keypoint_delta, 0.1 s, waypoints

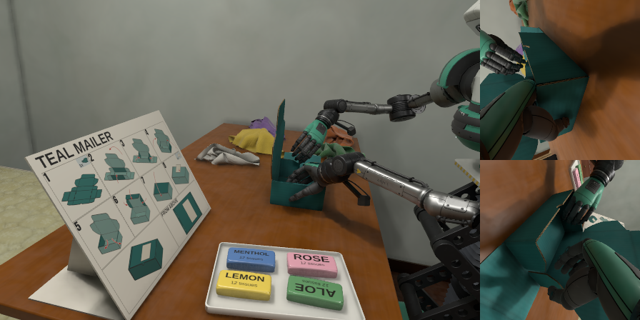R 229 353 1103, -56 82 12, -19 2 -98, 30, tips 15 24 124, 21 68 125, 4 68 125, -13 69 121, -27 71 110. L 175 401 878, -71 68 18, -31 -8 -95, 3, tips 17 -39 124, 24 -58 125, 4 -56 125, -13 -55 122, -27 -55 109. Base. Camera 434, 2 32 95, 100 -5 0

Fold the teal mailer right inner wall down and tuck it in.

R496460564539534438544509430t500500500i500501500m500501500r500501500l500501500 L500501500502501504499500496t504466481i496519492m500511495r501505498l500500500 B500500500
